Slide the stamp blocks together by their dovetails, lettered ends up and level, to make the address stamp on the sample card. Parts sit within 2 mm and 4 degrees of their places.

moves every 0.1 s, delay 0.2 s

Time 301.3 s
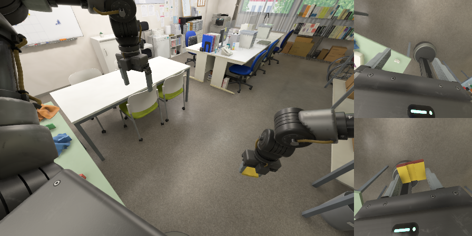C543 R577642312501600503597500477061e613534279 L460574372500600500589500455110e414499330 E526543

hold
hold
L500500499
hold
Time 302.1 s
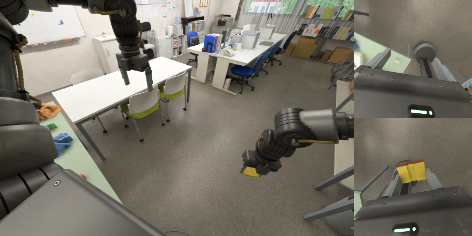C543 R577642312501600503597500477061e614534278 L460574372500600500589500455110e414499330 E526543

B503500502
B509500506
B515500511
B521500514
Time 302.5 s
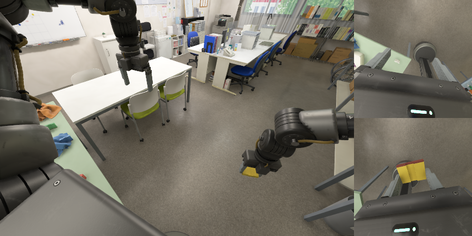C543 R577642312501600503597500477061e614534280 L460574372500600500589500455110e414499331 E526543

B526500518
B532501522
B538501527
R499500501 L499500501 B543501529
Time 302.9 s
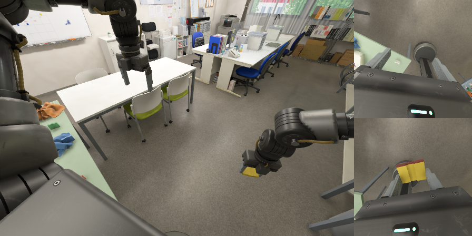C543 R577642312501600503597500477061e614534282 L460574372500600500589500455110e414499331 E526543

B547501532
L500501502 B551502536
B557502540
L499501501 B560502542
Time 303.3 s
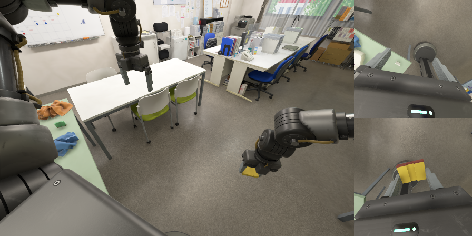C543 R577642312501600503597500477061e614534283 L460574372500600500589500455110e414499331 E526543

B563503544
B566503547
B569503548
B571503548
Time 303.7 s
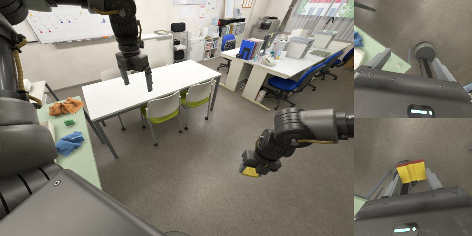C543 R577642312501600503597500477061e614534284 L460574372500600500589500455110e413499332 E526543

B573504551
B573504551
R499500501 B574504551
B575504550
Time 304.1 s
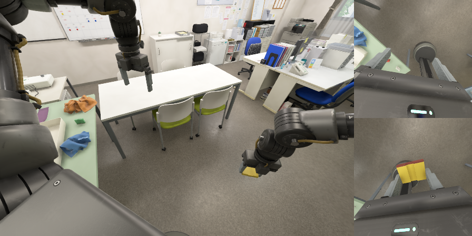C543 R577642312500600503597500477061e613534284 L460574372500600500589500455110e413499332 E526543

B575504552
L499500500 B574504551
B573504550
B571503548
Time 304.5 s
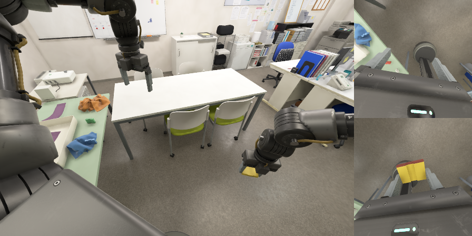C543 R577642312501600503597500477061e614534284 L460574372500600500589500455110e413499332 E526543

B568503546
B565503546
B563503545
B558503540
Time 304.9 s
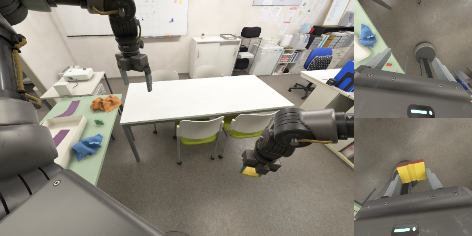C543 R577642312501600503597500477061e613534284 L460574372500600500589500455110e413499331 E526543

B554502537
B551502534
L500499499 B546502531
B540502528
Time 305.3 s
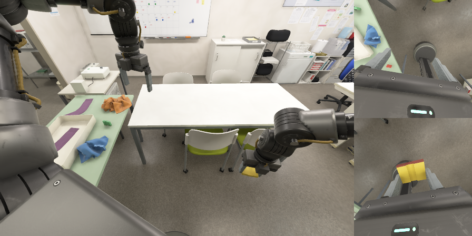C543 R577642312501600503597500477061e614534282 L460574372500600500589500455110e414499331 E526543

L500499498 B536501524
B530501519
R500499498 B524501515
B519501511
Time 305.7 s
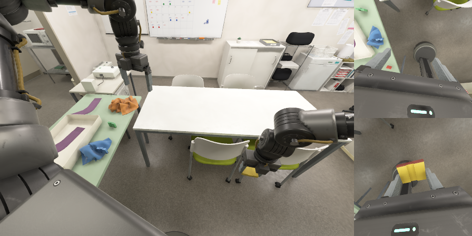C543 R577642312501600503597500477061e613534280 L460574372500600500589500455110e414499330 E526543

B513501507
B507501505
R500499498 L500499498 B502501503
B501501507
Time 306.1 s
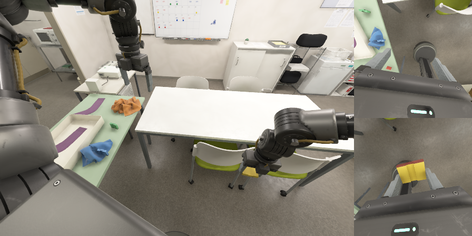C543 R577642312501600503597500477061e613534278 L460574372500600500589500455110e414499329 E526543

B501501513
B503501519
B504501524
B505501529
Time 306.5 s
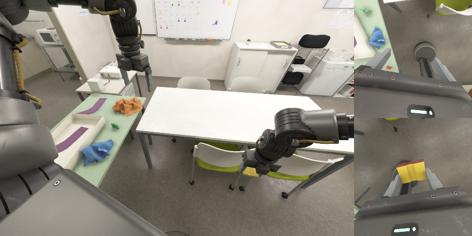C543 R577642312501600503597500477061e613534280 L460574372500600500589500455110e413499330 E526543

R499500501 B506501534
L499499499 B507501539
B508501543
B509501548
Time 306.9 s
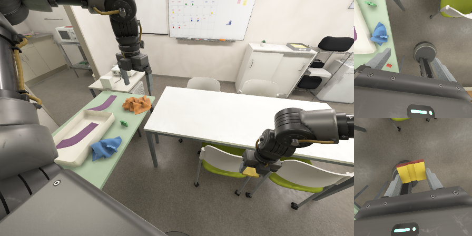C543 R577642312501600503597500477061e612534280 L460574372500600500589500455110e413499329 E526543

L499501500 B510501553
B511501558
L499500500 B512501562
B512501565
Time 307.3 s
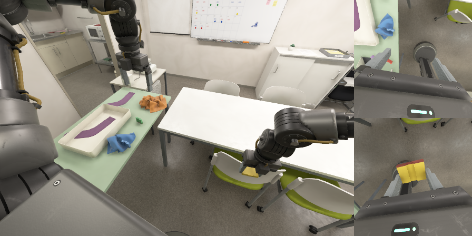C543 R577642312501600503597500477061e612534282 L460574372500600500589500455110e411499329 E526543

R499500500 B513501570
L499500499 B513502573
B514502577
B514502578
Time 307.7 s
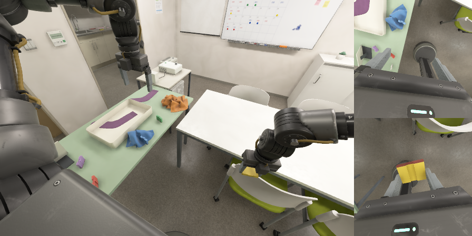C543 R577642312501600503597500477061e612534283 L460574372500600500589500455110e411499328 E526543

L499500500 B515502581
R500499500 B515502584
B515502584
B515502585
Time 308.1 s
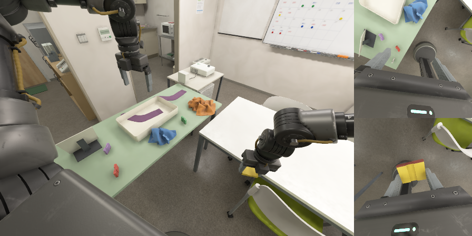C543 R576642312501600503597500477061e611534283 L460574372500600500589500455110e410499328 E526543

B516502587
B516502586
B516502587
B515502586
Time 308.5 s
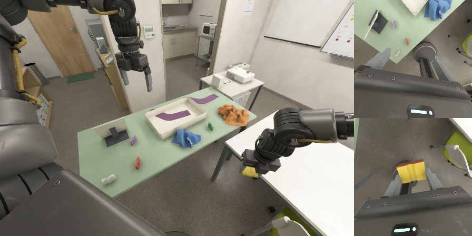C543 R577642312501600503597500477061e611534283 L460574372500600500589500455110e410499328 E526543

B515503584
B515503584
B515503581
B514503578
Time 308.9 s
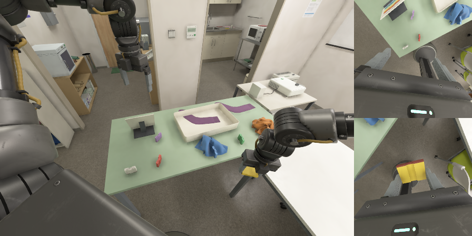C543 R577642312501600503597500477061e611534283 L460574372500600500589500455110e410499328 E526543

B514503576
B513503572
B513503569
B512503566
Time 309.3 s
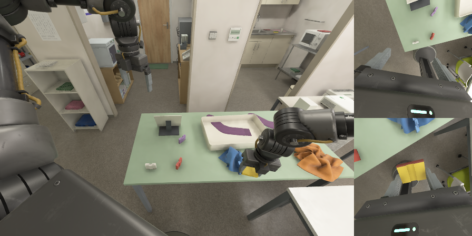C543 R577642312501600503597500477061e612534282 L460574372500600500589500455110e411499328 E526543

B511503563
B510503560
B509503555
B508503553
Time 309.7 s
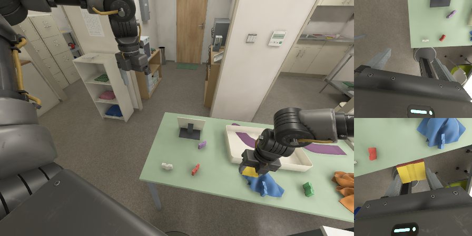C543 R577642312501600503597500477061e612534281 L460574372500600500589500455110e412499328 E526543

L501499499 B507503547
B507503544
R501500499 B506503538
R501500499 B505503533
